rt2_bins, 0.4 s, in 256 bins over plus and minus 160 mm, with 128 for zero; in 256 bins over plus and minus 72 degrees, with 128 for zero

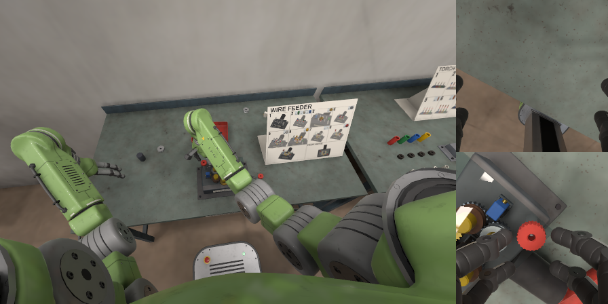R 509 32 128, 0 0 -100, 74 67 0, 36, tips 18 -26 146, 18 26 147, -18 26 147, -18 -25 146. L 419 424 202, 0 0 -100, 49 -87 0, 126, tips 18 74 147, 18 -74 147, -18 -74 147, -18 74 147. Base. Head -8 58. Camera 102 -8 830, 52 -8 -85, -14 -99 0

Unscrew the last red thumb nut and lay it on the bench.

0 120 125 128 128 128 73 182 128 128 128 128 128 128 128 128 128 128 128 128 128 128 128 128 128 128 0 128 128 128 128 128 128 128 128 128 128 128 128 128 128 128 128 128
